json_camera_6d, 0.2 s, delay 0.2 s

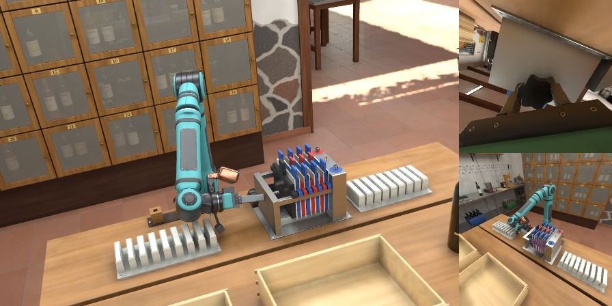R 92 146 1498, 98 -9 17, -16 14 98, 50. Base. Camera 1829, -12 -88 -46
{"arm": {"position": [0.092, 0.146, 1.498], "rotation": [0.112, 0.986, -0.121, -0.159, 0.137, 0.978], "gripper": 0.050}, "base": [0.000, 0.000, 0.000]}

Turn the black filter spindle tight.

{"arm": {"position": [0.093, 0.145, 1.499], "rotation": [-0.120, 0.697, 0.707, -0.293, -0.705, 0.646], "gripper": 0.040}, "base": [0.000, 0.000, 0.000]}
